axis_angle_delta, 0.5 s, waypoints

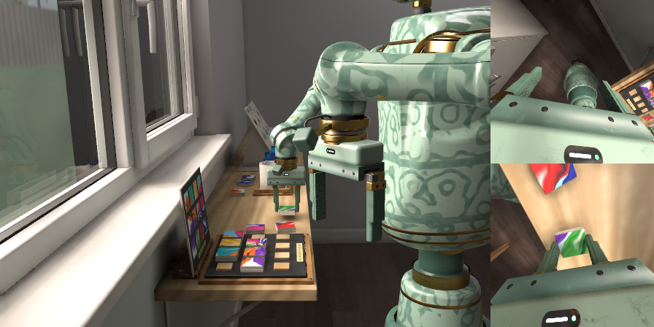R 356 -345 33, 1 0 -100, 100 -5 1, 49. L 259 436 240, 0 0 -100, 57 -82 0, 110. Base. Camera 329 1181 480, 9 -98 -20, -100 -9 -4

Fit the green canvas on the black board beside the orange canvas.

right position: 0.3 8.0 4.4; rotation: 0.01 0.00 -1.00 20.8; gripper: 3.9
left position: 0.0 0.0 0.0
base: 0.0 0.0 0.0
